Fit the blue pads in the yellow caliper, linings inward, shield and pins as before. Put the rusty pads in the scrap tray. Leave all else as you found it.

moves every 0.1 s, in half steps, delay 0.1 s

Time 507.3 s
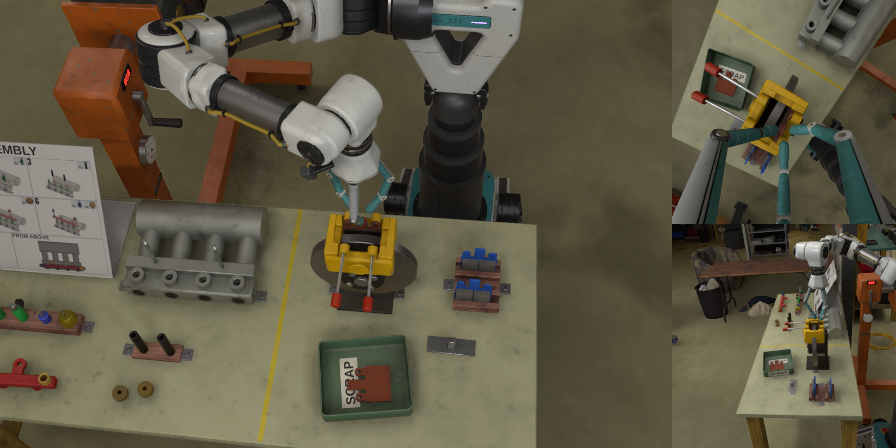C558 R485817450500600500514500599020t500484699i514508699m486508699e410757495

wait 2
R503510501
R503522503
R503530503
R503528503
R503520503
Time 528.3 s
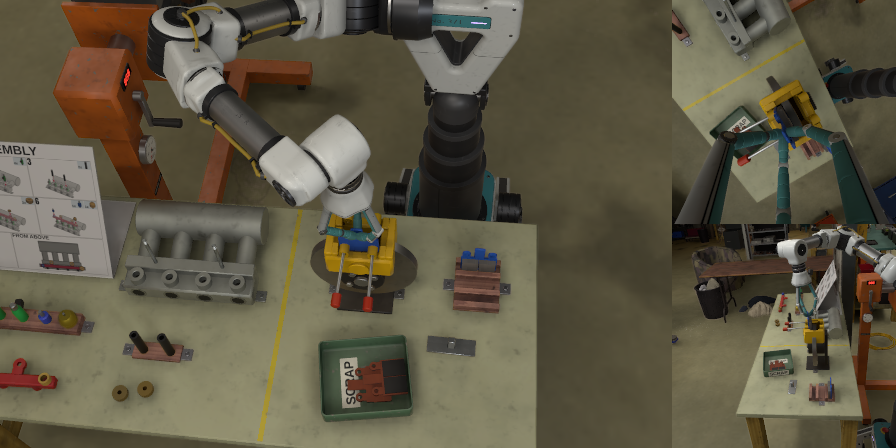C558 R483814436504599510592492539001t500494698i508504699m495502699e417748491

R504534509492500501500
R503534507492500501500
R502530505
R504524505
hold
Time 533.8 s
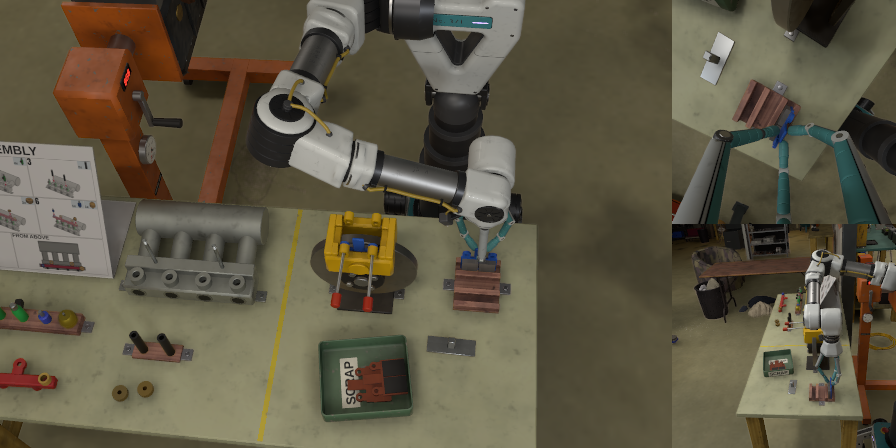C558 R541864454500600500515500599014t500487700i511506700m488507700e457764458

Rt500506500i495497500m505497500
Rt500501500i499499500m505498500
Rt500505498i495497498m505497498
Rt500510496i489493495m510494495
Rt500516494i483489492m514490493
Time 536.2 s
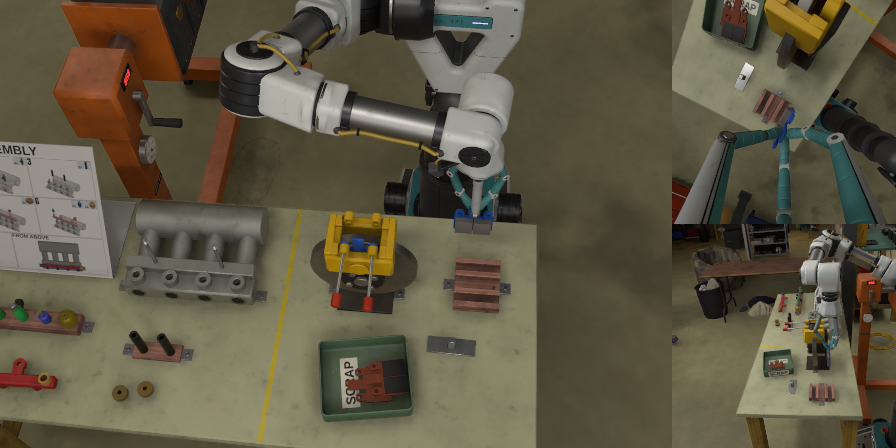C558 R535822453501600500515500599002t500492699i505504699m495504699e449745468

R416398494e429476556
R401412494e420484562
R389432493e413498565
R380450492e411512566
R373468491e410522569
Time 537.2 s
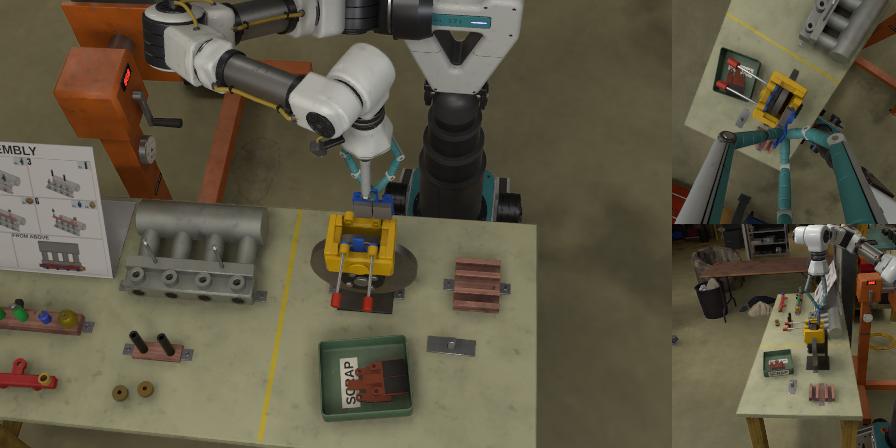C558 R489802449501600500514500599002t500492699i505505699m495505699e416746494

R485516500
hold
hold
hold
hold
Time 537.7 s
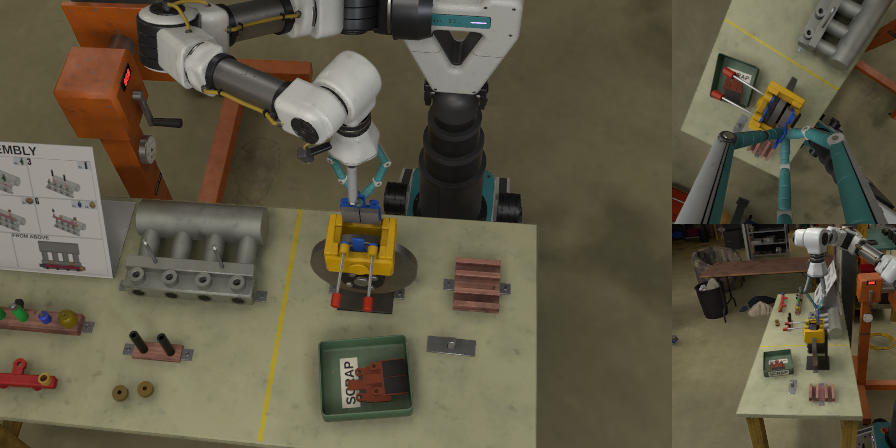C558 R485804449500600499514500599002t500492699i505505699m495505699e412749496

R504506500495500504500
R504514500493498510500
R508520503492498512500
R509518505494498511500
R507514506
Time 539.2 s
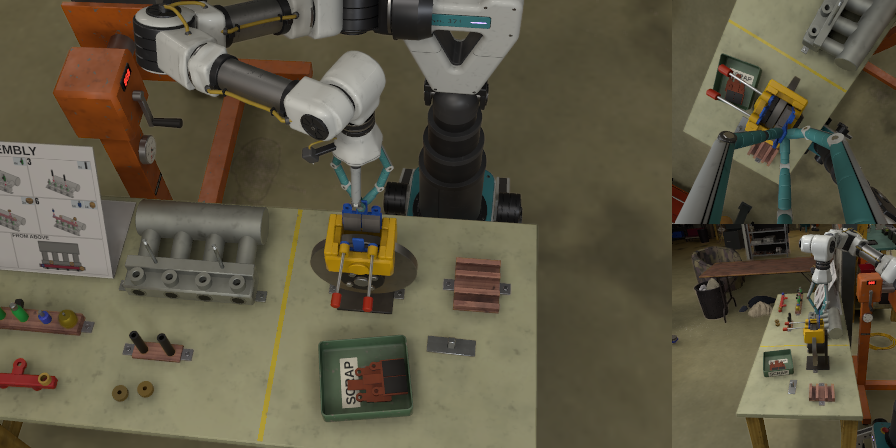C558 R486812451500600492513507599002t500492699i505505699m495505699e410752498

R499522498502500499500
R500528496504500498500
R502532495506500499500
R500534496506500499500
R500534496506500499500
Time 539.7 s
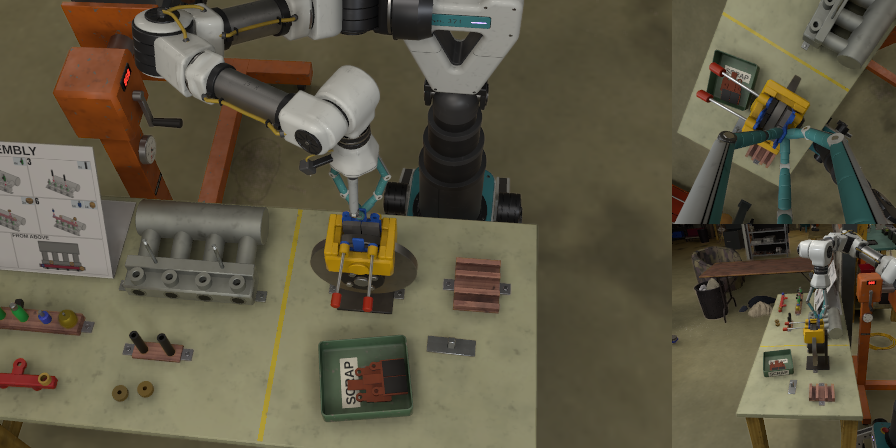C558 R485819450501600496513504599002t500492699i505505699m495505699e409755498

R504530498
R503522501
R503512501
hold
hold
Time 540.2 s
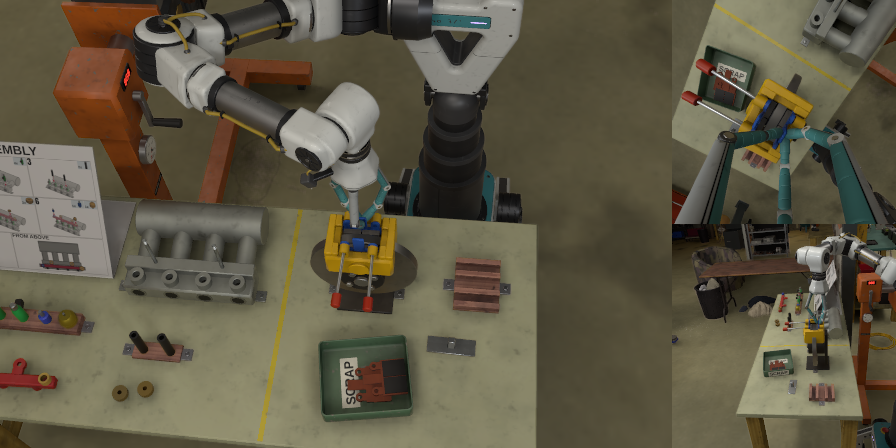C558 R485823449502600497513502599002t500492699i505505699m495505699e409757497

hold
R503498501t500511496i488492495m511492495
Rt500504499i496497499m504497499
Rt500499500i501500500m499500500
Rt500499500i501500500m499501500
Rt500498499i501501499m498501499
Rt500498500i502501500
Rt500495500i506503500m495502500
Rt500495500i507502500m494502501
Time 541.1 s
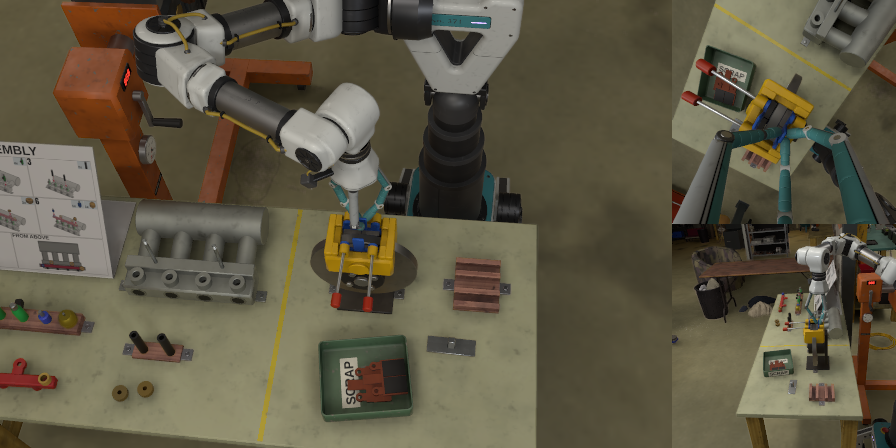C558 R485824449502600497513502599007t500489699i507506699m493506698e409757497

R503498503i505501500
hold
R503496503m498500500
R503484501i501500500
R504472500
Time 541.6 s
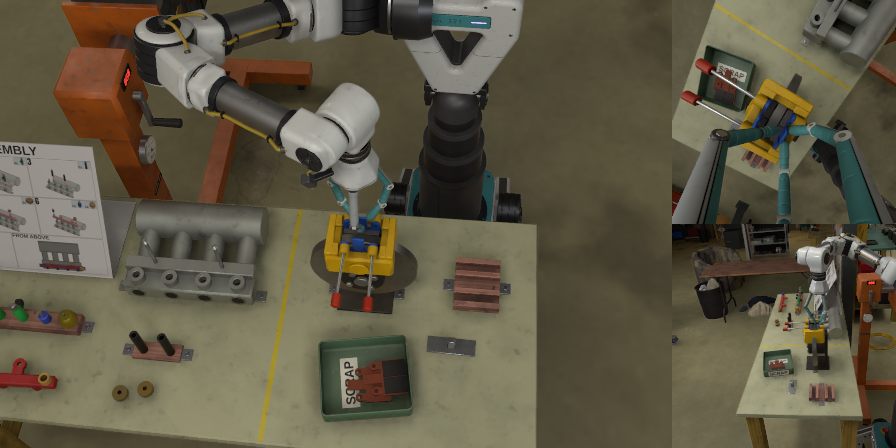C558 R485823449502600497513502599019t500484699i513508699m486508699e409757497

R513460494
R527456486496500502500t500497500i503502500m497502500
R551464468492500501500
R573478452488500503500e550468451
R590494437484502503500
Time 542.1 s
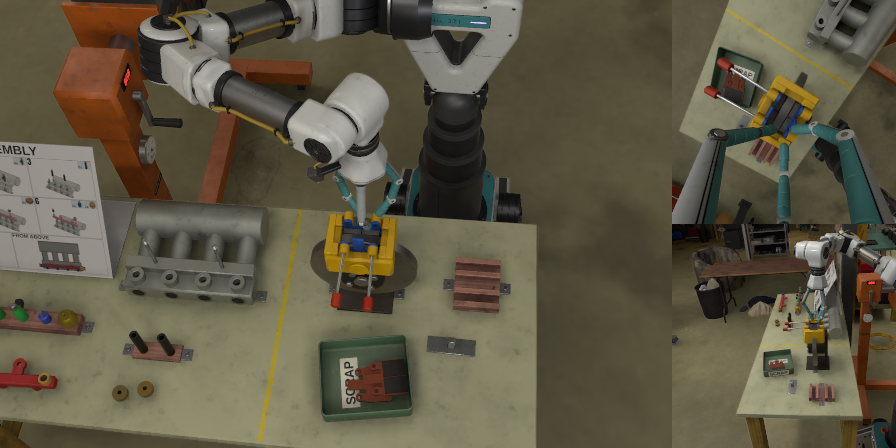C558 R490816446501600495513505599025t500481699i516510699m483510699e412754494

R599506432480502505500
R600522431477502504500
R596538431476502504500
R589558434473502503500
R580574438473502503500
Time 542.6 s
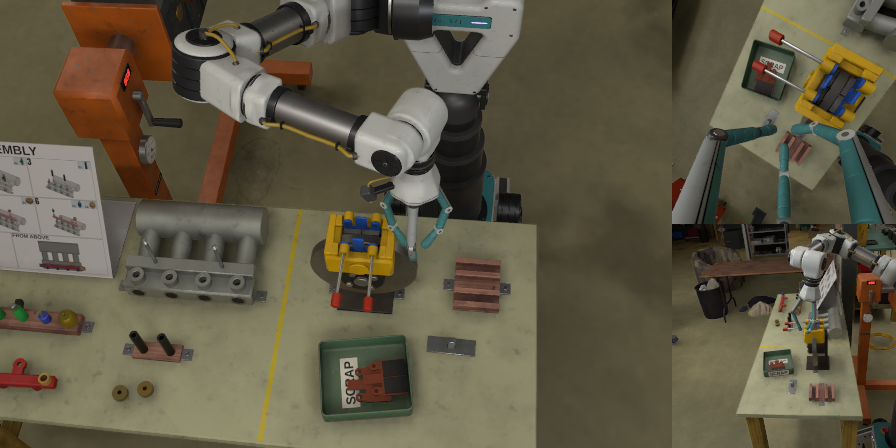C558 R510820430498598481514519597026t500481699i517510699m483510699e428749479

R568590446473500503500e556516453
R557600452473500503500e554528454
R546610460473500503500e547532459
R535616467475502503500
R527622472477502504500
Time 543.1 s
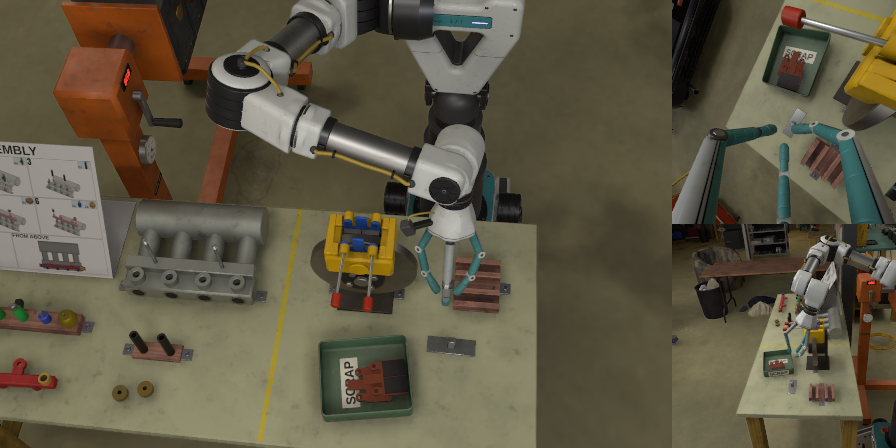C558 R522841417494593463514538591026t500481699i517510699m483510699e442752468

R521622478479500503500
R514614483481500502500
R508600488484500503500
R506576493487500501500e520542482
R503552497492500501500e515526489
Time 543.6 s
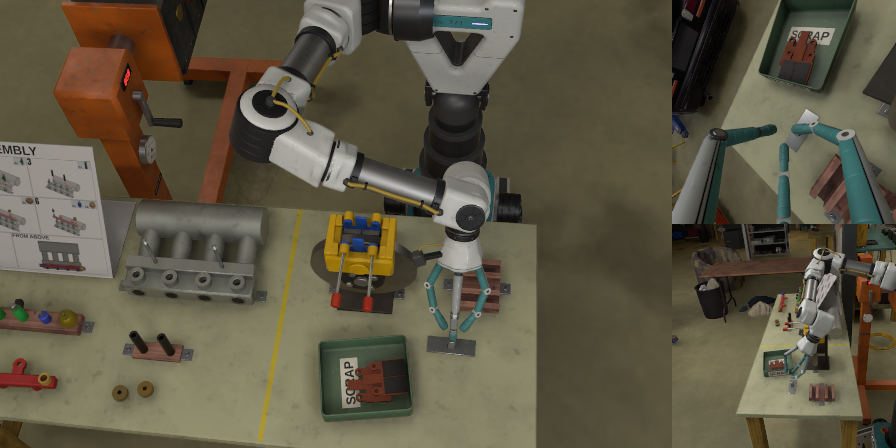C558 R525865412492586450514550585026t500481699i517510699m483510699e450764460

R502526499e506516495
Re499510498
R501502502498500501500
hold
hold
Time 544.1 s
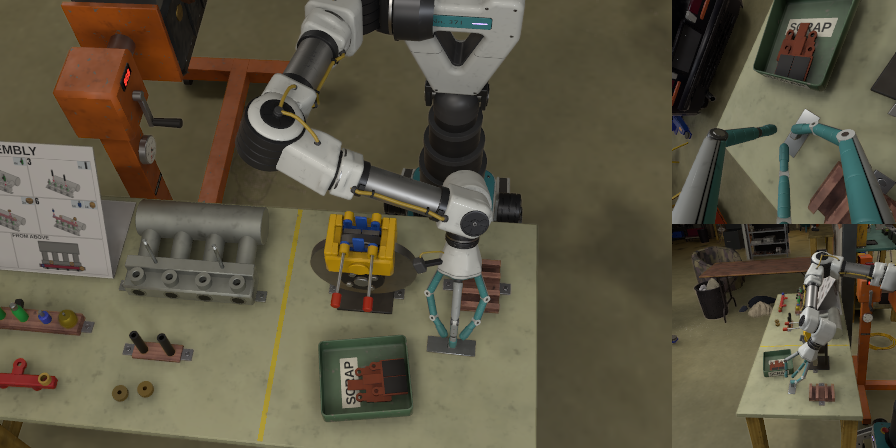C558 R525870411492585448514553584026t500481699i517510699m483510699e452768459

hold
R501506502
R502514504
R502524504
R502530505
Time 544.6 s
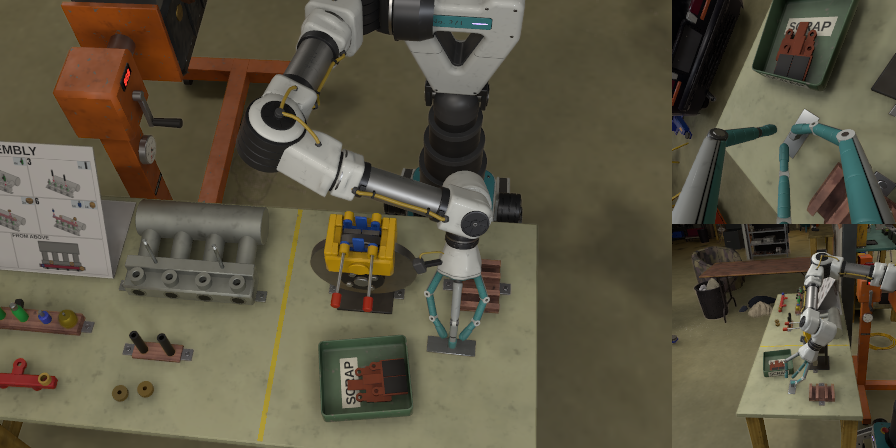C558 R525872411492585448513553584026t500481699i517510699m483510699e453769458

R502530504
R503524503
hold
hold
hold
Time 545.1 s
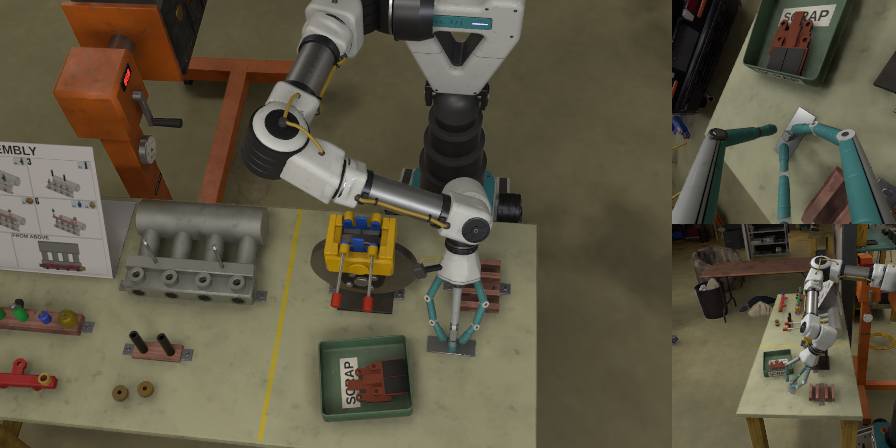C558 R525877412492585448513553584026t500481699i517510699m483510699e454772458

Rt500502500i499499500m502499500
Rt500504500i494496500m507496500
Ri492495500m504498500
Rt500504500i497498500m504498500
Rt500504500i501501500m499500500
Rt500504500
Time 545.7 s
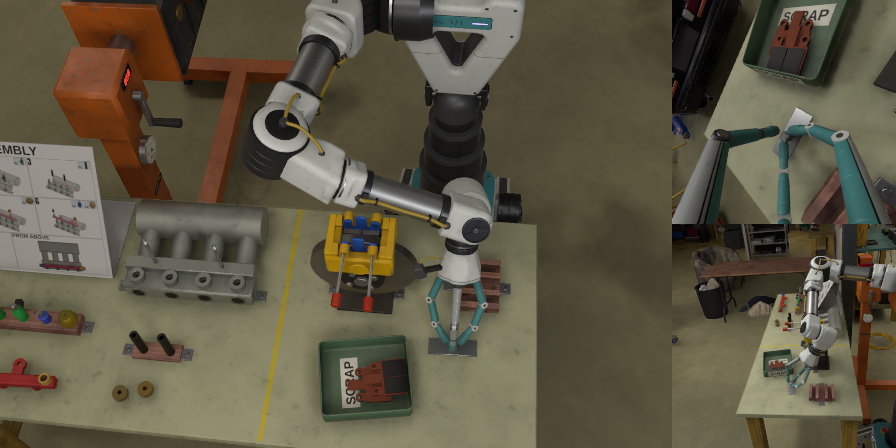C558 R525877412492585448513553584016t500486699i513507700m487507700e454772458

Rt500501499i494497498m504498498
Rt500505498i488493496m511494496
Rt500508496i484491494m516491494
Rt500508497m515493495
hold
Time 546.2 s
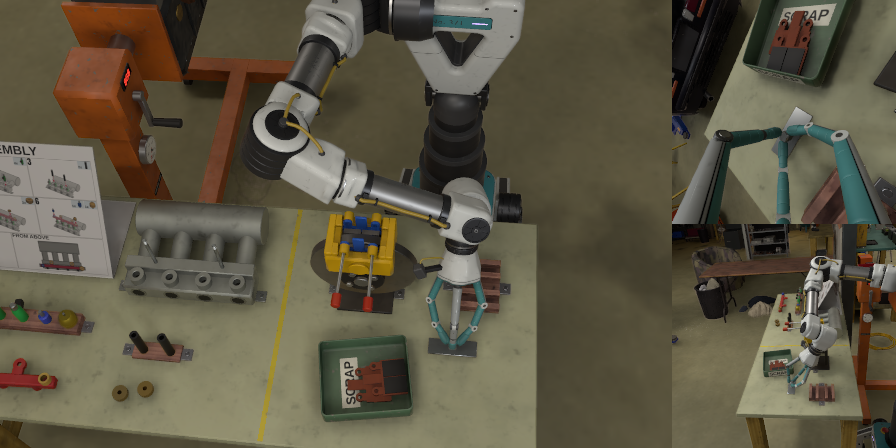C558 R525877412492585448513553584011t500490698i511505699m488505699e454772458

Ri485494495
hold
hold
R501484502
R501466502e496478506
R502436505e488456512
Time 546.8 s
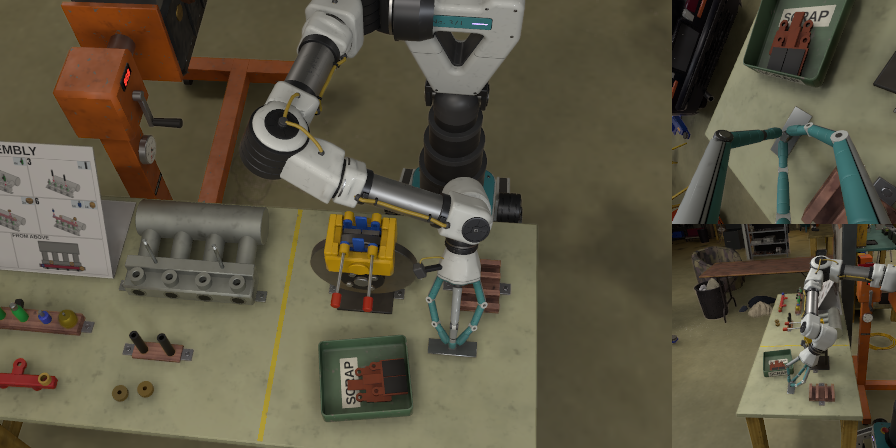C558 R525876412492585448513553584011t500490698i511505699m488505699e453772458

R505410511e488444516
R504386514e482432523
R503372516498502501500
R505364515
R505362520498500501500
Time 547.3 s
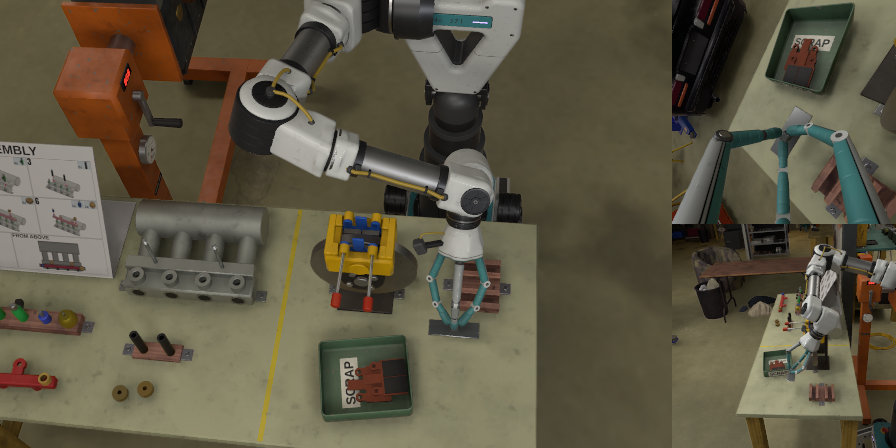C558 R525855414491584447514554583011t500490698i511505699m488505699e451760461

R500362520e476428539
R495364524e476428544
R483368532498500501500
R468374541i484494495m515495495
R444390551498500501500
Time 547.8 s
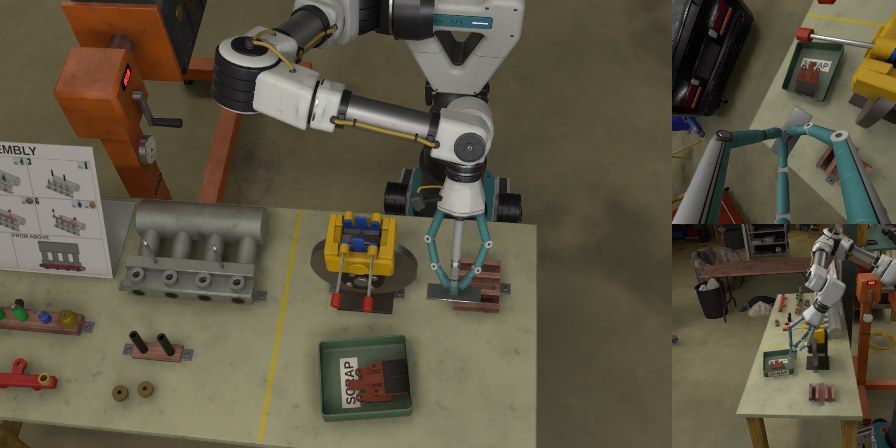C558 R523824419492584446514555583011t500490698i511505699m488505699e444742472

R424408560498500501500
R408432568e401482588
R399454572498500501500
R391474575t500506499i484494494m516495495
R389490574499500503500
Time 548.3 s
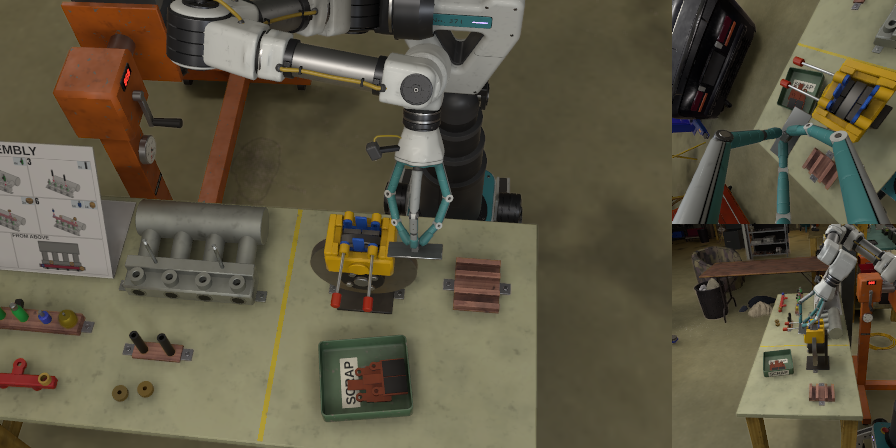C558 R505810431492583445513556582011t500490698i511505699m488506699e428738487

R397498568
R411504560e413540600
R436510544e438536576
R462516528
R484516514
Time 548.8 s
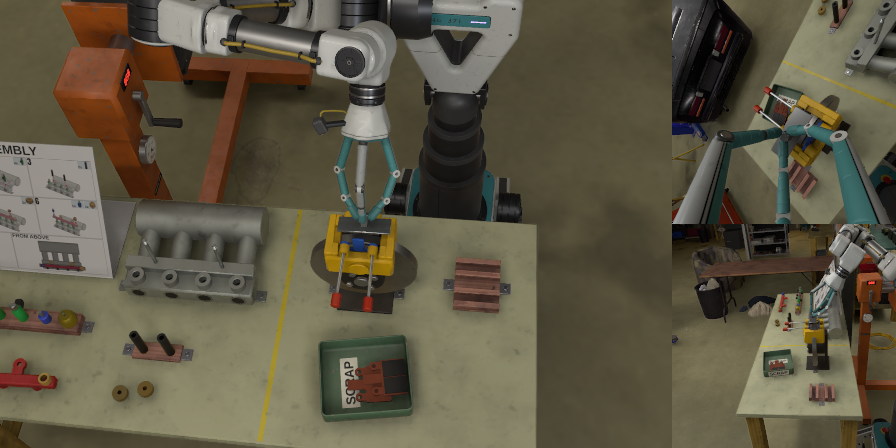C558 R485811444492583444513556581011t500490698i511505699m488506699e407746508

hold
hold
Ri483495493
hold
hold
